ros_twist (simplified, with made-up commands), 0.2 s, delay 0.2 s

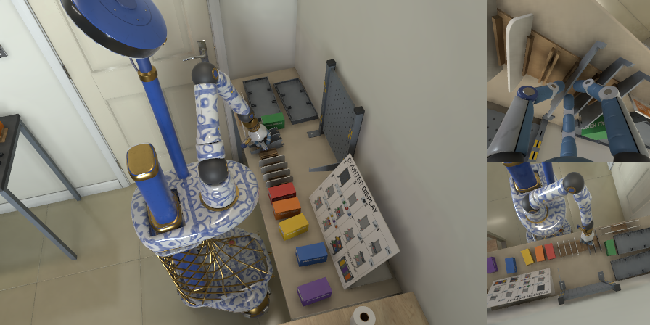R 347 279 847, 31 -1 -95, 6 100 1, 17, tips 0 -16 147, 15 9 146, -14 8 147. Base. Camera 7 -838 2217, 12 60 -79, 95 -29 -8

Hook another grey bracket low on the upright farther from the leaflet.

twist: {linear: {x: 0.000, y: -0.001, z: -0.004}, angular: {x: 0.00, y: 0.00, z: 0.00}}
gripper: {position: 0.016}
thumb: {thumb_x: 0.000, thumb_y: 0.008, thumb_z: 0.000}
index: {index_x: -0.005, index_y: -0.002, index_z: 0.000}
middle: {middle_x: 0.000, middle_y: 0.000, middle_z: 0.000}
cmd_vel: {linear: {x: 0.000, y: 0.000}, angular: {z: 0.00}}
